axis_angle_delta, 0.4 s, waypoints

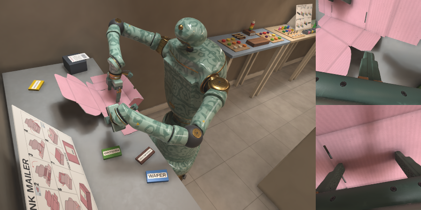R 503 -141 876, 9 0 -100, 1 100 0, 110. L 615 94 937, -1 -65 -76, 1 76 -65, 0. Base. Camera 845 703 1636, -47 -58 -67, -84 53 13

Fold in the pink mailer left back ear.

right position: 0.0 0.0 -0.7; rotation: 0.93 0.33 -0.14 0.4; gripper: 11.0
left position: 3.4 -2.7 -3.4; rotation: 0.98 -0.09 0.17 2.0
base: 0.0 0.0 0.0
